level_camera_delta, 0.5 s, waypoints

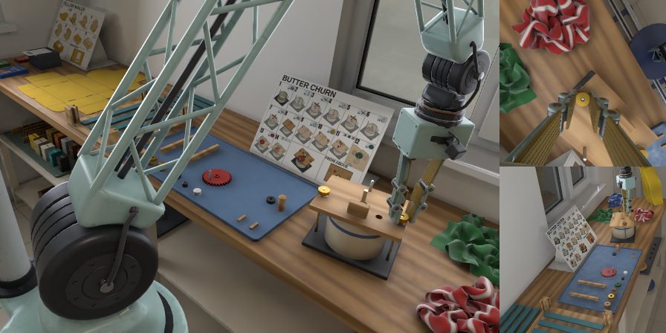R 391 546 719, -1 100 0, -99 -1 -13, 27. Base. Camera 716, 3 53 85, 100 -7 0

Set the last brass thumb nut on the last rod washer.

R500501500499593499494 B500500500
